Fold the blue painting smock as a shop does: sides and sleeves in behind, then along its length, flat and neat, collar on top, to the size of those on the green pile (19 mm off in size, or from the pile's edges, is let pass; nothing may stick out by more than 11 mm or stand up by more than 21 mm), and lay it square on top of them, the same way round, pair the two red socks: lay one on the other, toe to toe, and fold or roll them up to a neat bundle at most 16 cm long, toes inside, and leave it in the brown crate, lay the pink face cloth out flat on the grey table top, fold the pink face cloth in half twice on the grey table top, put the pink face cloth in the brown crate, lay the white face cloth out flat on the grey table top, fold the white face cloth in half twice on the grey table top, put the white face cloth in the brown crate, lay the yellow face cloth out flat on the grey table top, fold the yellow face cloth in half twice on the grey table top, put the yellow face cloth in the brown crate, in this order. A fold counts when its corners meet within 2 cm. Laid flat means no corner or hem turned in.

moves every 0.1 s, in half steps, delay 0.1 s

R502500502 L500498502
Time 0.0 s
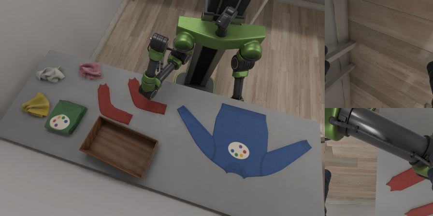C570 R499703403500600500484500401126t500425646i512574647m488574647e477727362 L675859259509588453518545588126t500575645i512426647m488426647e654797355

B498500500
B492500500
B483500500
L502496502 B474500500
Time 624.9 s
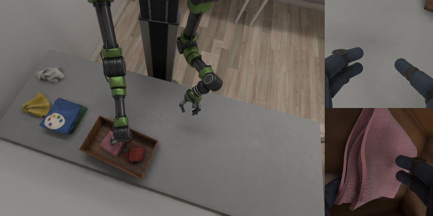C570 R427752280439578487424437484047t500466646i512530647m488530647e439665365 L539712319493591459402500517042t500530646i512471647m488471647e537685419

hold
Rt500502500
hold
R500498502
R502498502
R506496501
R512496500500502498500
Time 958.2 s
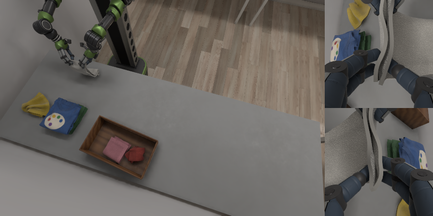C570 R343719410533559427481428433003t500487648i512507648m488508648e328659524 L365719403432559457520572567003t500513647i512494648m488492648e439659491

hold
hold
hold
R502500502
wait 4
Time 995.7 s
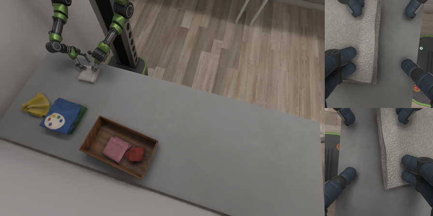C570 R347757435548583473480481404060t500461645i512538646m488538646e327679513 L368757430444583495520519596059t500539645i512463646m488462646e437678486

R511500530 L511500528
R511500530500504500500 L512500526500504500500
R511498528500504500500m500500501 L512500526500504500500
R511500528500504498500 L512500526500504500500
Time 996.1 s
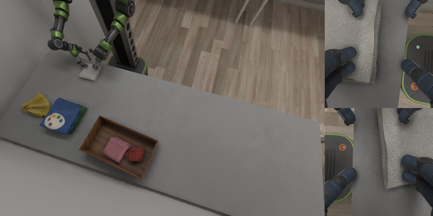C570 R349757441547584472477481404060t500461645i512538646m488539647e328678520 L370757436444583496523519595060t500539645i512463646m488461647e439678490

R513500531500504498500 L512500526500504500500
R513500531m500498500 L512500526m500502499
R513500531500502500500 L511500528500504500500
R511498530500502500500 L509500530m500502499
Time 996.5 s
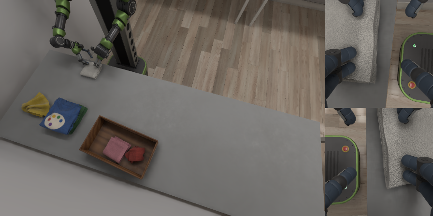C570 R351757445548583471476481405060t500461645i512538646m488540647e328678524 L372757440444583497524520595060t500539645i512463646m488461647e441677493

R511500530500502500500m500498499 L509500530m500502500
R511500530500502500500m500498499 L511500528500502500500
R511500530500502500500m500498499 L511498528
R511498530500504500500m500498500 L511500528502502500500
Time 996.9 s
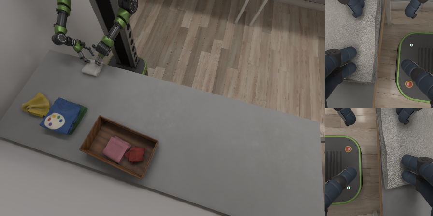C570 R353757451547583471474481405059t500461645i512538646m488538646e328676531 L374757445444583498526520595059t500539645i512463646m488462647e444676497

R511500530 L509500528502502500500
R511500530 L509500528
R511500528500502500500 L511500528500502500500
R507498519m500499500
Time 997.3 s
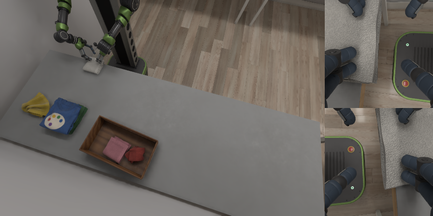C570 R355757456546583470473481406059t500461645i512538646m488537646e328675535 L375757450444583499527519594059t500539645i512463646m488462647e446676499

L505500509500502500500
R501500504
Lm500500499
Rm500500501 Lm500500499
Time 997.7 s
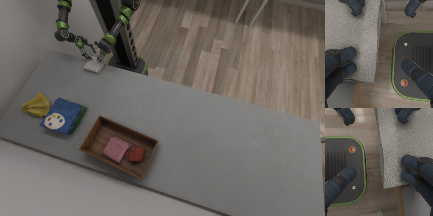C570 R355757458546583470472481406059t500461645i512538646m488537646e328675538 L376757451444583499528519594059t500539645i512463646m488463647e447675501

R500500500498500500500 L500500500498500500500m500499500
R500498502491500503500 L500498502491500503500
R500498502483500505500 L500496502483500505500
R502496502479500506500m500501499 L501496504479500506500
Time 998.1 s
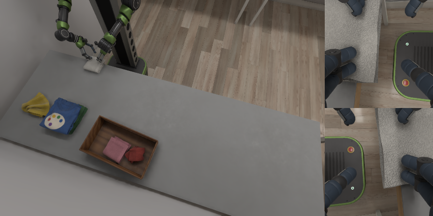C570 R355757458546583467472478406059t500461645i512538646m488537647e328674538 L376757451444583497528522594059t500539645i512463646m488462646e448675501

R502498502474500508500 L501496504476500508500
R502502500470500509500 L500502502470500509500
R500506500466500510500 L500508500466500510500
R500510500461500512500 L498510498461500512500
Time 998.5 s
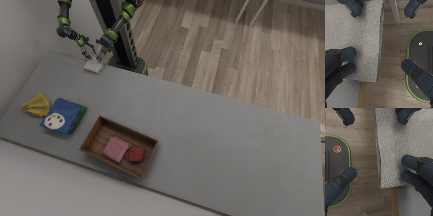C570 R355757457542578454474462411060t500461645i512538646m488538646e327672545 L376757451440578484526538589059t500539645i512463646m488462646e453673506

R500510500461500512500 L500510498461500512500
R498510500459500511500 L500510498461500514500
R498510498461500512500 L500510498461500514500
R497510495463500512500 L501510496461498512500
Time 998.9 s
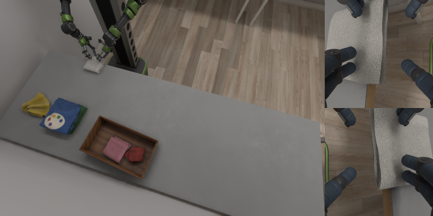C570 R355759457537568436478440423060t500461645i512538646m488538646e322669553 L376759450434568467523560577059t500539645i512463646m488462646e461670508

R497510493466500510500 L499508494466498510500
R497510493466500510500 L499510494468500511500
R497510493468502509500 L497510491468500511500
R497508493468502509500 L499510492468500509500
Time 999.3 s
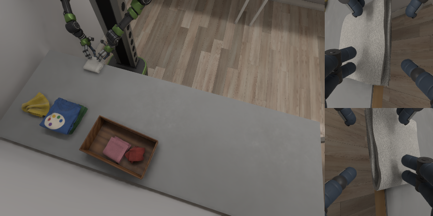C570 R355761455532553422483422440060t500461645i512538646m488538646e314667555 L375760449430553452518578560059t500539645i512463646m488462646e470668504

R497508491468500511500 L497508491468500509500
R495510491468500511500 L497508491468500509500
R495510491468500511500 L497508491468500511500
R495508491470500509500 L497508491470500511500
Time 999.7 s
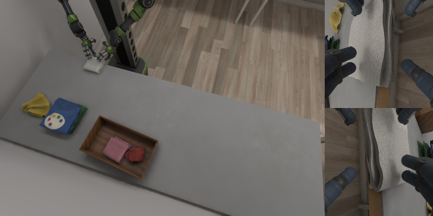C570 R354762453529540413487412455060t500461645i512538646m488538646e307667552 L375762447428540443514588545059t500539645i512463646m488462646e473668498

R497506491472500507500 L497508491472500509500
R499504494479500504500 L497504493479500506500
R501502496487500502500
hold
